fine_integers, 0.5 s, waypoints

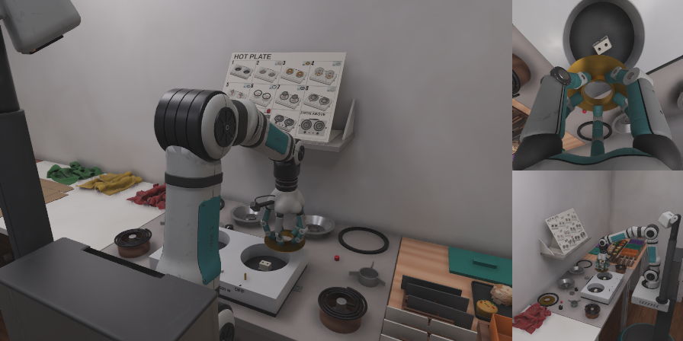R 491 6 114, 2 2 -100, 100 7 2, 49, tips 0 -31 147, 30 -10 147, 19 27 147, -19 27 147, -32 -10 146. Base. Camera -304 -311 609, 84 43 -33, 45 -89 -1
49107,595,11368,21341,22996,455,4894,0,-3058,14694,2970,-960,14678,1927,2735,14655,-1930,2722,14668,-3173,-968,14615,0,0,0

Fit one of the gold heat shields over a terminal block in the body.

44997,4492,8487,22268,22216,-12,3423,0,-2126,14301,1730,-518,14150,1294,1565,14161,-1189,1669,14196,-2167,-606,14218,-18,-25,-4
